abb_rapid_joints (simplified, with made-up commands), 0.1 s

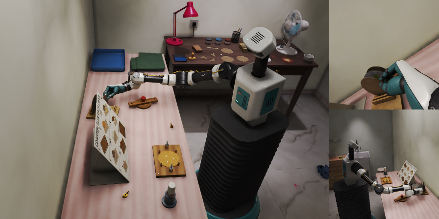R joints 32 52 58 109 -30 16, 627 -577 89, 74 62 -25, 64 -76 2, 0, tips 15 41 124, 23 52 125, 7 52 125, -10 40 62, -21 39 55. Torso joints 249. Base. Camera 1086 753 1079, -44 -66 -61, -86 51 8
MoveAbsJ [31.5,52.2,57.9,108.7,-30.1,15.5], v10, fine, tool0;
g_MoveTo 0.0;
Set_thumb [15.2,40.8,123.5];
Set_index [22.9,52.1,125.4];
Set_middle [6.6,52.2,124.9];
Set_ring [-9.9,40.1,61.6];
Set_little [-20.7,39.3,55.4];
Set_torso [249.0];
Set_base [0.0,0.0,0.0];

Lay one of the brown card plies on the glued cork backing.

MoveAbsJ [30.2,53.7,62.0,105.0,-29.0,21.9], v200, fine, tool0;
Set_thumb [21.7,81.3,98.7];
Set_index [18.2,30.0,114.1];
Set_middle [4.1,31.4,112.0];
Set_ring [-9.9,40.1,58.6];
Set_little [-20.7,39.3,53.4];
